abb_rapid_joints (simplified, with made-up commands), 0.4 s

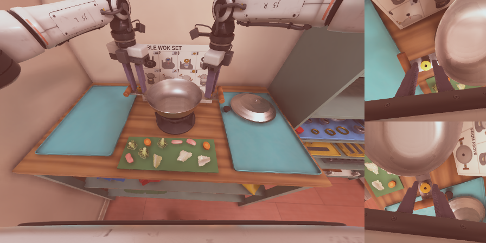R joints 114 15 -117 64 -60 83 162, 565 -115 187, 0 0 -100, 87 -50 0, 35. L joints 102 21 -96 56 -81 96 -163, 594 186 185, -1 2 -100, -30 -95 -2, 35. Torso joints 379. Base. Head 0 50. Camera 147 0 493, 64 0 -77, 0 -100 0
T_ROB_R: MoveAbsJ [114.4,14.8,-117.1,64.5,-59.9,83.1,162.0], v10, fine, tool0;
T_ROB_R: g_MoveTo 35.4;
T_ROB_L: MoveAbsJ [102.1,21.2,-95.7,56.1,-80.6,96.4,-162.6], v10, fine, tool0;
T_ROB_L: g_MoveTo 35.4;
Set_torso [378.7];
Set_base [0.0,0.0,0.0];
Set_head [0.0,50.0];

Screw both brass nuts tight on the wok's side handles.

T_ROB_R: MoveAbsJ [113.7,15.2,-115.8,64.5,-61.1,83.6,152.1], v20, fine, tool0;
T_ROB_L: MoveAbsJ [102.7,20.9,-97.0,55.6,-79.3,96.0,-152.7], v20, fine, tool0;
